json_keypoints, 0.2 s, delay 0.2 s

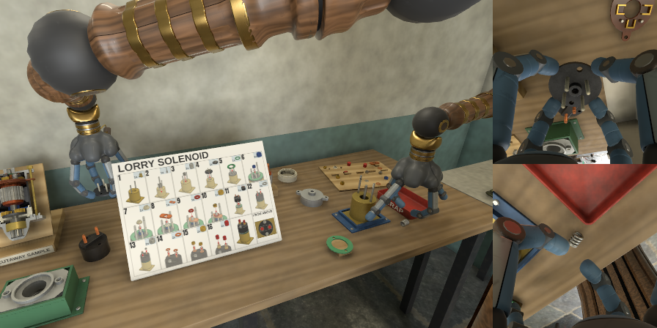R 334 -133 52, 0 0 -100, -100 -2 0, 27, tips 0 -23 163, 146 0 158, 0 24 163, -146 0 158. L 660 734 143, 0 0 -100, 51 -86 0, 65, tips 0 42 178, 41 0 178, 0 -42 179, -43 0 179. Base. Camera -191 553 569, 86 -28 -43, -32 -95 -3
{"right": {"points": [334.9, -132.7, 172.1, 358.0, -132.6, 51.9, 310.7, -133.4, 52.2], "thumb": [0.0, -23.3, 162.7], "index": [145.8, 0.1, 157.6], "middle": [-0.2, 23.7, 163.0], "ring": [-146.0, 0.3, 157.6]}, "left": {"points": [659.9, 734.0, 262.6, 681.6, 697.3, 142.7, 638.2, 769.9, 142.4], "thumb": [0.0, 41.8, 178.4], "index": [41.3, 0.1, 178.5], "middle": [-0.2, -42.4, 178.6], "ring": [-43.0, -0.1, 178.5]}, "base": [0.0, 0.0, 0.000]}

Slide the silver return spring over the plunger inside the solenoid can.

{"right": {"points": [331.4, -132.7, 147.7, 354.4, -132.5, 27.6, 307.3, -133.3, 27.9], "thumb": [0.0, -23.1, 162.9], "index": [146.1, 0.1, 157.3], "middle": [-0.2, 23.9, 163.1], "ring": [-145.9, 0.3, 157.7]}, "left": {"points": [659.7, 733.9, 263.4, 677.7, 703.5, 143.5, 641.8, 763.5, 143.3], "thumb": [0.0, 26.9, 173.0], "index": [21.3, 1.0, 171.1], "middle": [-2.0, -19.4, 169.6], "ring": [-19.7, -0.1, 169.1]}, "base": [0.1, -0.1, 0.000]}
